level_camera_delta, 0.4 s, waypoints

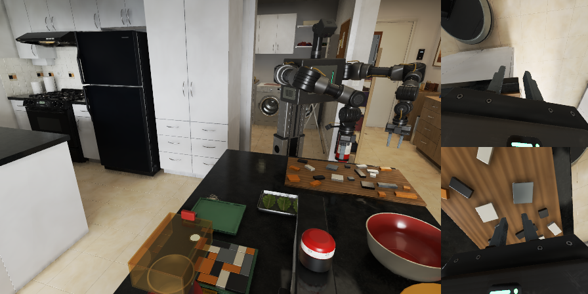R 603 482 1120, 0 100 0, 46 0 89, 30. L 966 487 1276, 0 100 0, 80 0 -60, 38. Base. Camera 1496, 0 36 93, 100 0 0

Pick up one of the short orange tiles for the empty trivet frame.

R499501499500500500500 L446509435499556500500 B500500500
